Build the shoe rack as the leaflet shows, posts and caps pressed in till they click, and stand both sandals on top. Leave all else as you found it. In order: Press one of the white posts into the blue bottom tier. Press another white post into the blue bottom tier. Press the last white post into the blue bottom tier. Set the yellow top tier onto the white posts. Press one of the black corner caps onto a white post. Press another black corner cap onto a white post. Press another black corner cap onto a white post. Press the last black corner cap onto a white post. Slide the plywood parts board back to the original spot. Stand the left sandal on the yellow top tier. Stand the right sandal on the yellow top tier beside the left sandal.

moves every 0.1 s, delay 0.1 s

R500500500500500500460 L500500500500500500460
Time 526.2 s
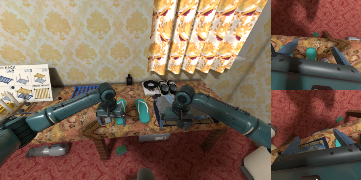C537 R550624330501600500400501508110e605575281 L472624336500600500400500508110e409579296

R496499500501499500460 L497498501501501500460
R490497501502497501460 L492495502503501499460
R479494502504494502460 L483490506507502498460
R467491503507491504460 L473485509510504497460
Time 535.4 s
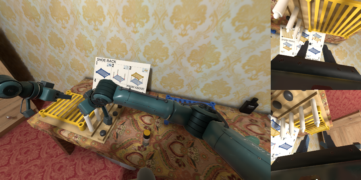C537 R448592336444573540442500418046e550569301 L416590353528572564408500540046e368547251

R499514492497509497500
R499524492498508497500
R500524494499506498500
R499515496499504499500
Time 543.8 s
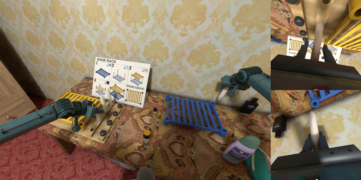C537 R640601385528577558410501543022e614562279 L450618356528572563409500541046e381574269

L500502501
hold
L500500500500500500460
L500500500500500500460
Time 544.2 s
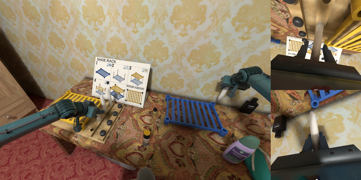C537 R640601385528577558410500543022e614562279 L450619357528572563409500541046e381575269

L500500500500500500460
L500500500500500500463
hold
hold
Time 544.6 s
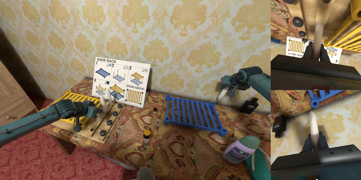C537 R640601385528577558410500543022e614562279 L450619357528572563409500541022e381575269

hold
hold
R500505500 L500493500
R500510500501501501500 L500485500
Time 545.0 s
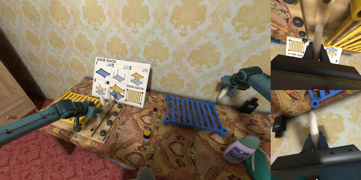C537 R640602385528577558410501543022e614562279 L450618357528572563409500541021e381574269

R500513500 L501471501
R500511500 L501459503500499500500
R500507500 L501450505500495500500
L501446508500492500500e504487517
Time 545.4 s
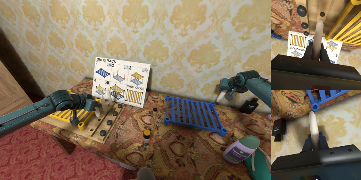C537 R640606385528576558410499544022e614564279 L450603358526572564408500538021e381570272

L501444509500490500500
L501444510500490500500
L502446513500489500500
L504451519500489500500
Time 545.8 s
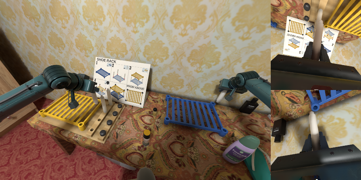C537 R640606385528576558410499544022e614564279 L451579362517572567403500524021e385565282

L507467529500489500500
L509484536500491500500
L508495531500493500500
L505498520501496500500
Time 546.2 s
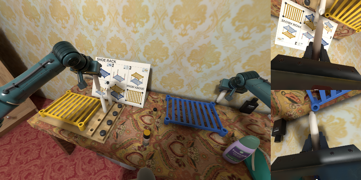C537 R640607385528577558410499544022e614564279 L454570374508573568401500511021e397563295

L502500509
L501501503
hold
hold
R498503502
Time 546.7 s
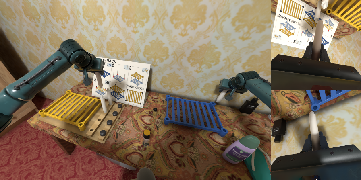C537 R640606385528576558410499544022e614564279 L454570377507572569400500510021e398563296

R495507505
R493511507
R492513507
R495514504
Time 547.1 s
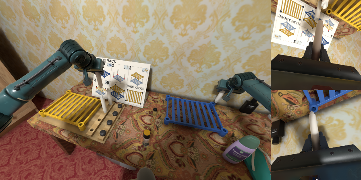C537 R638610387528577558410499544022e611565281 L454570377507572569400500510021e398563296

R497512502
R500510500
R500508500
R500506500
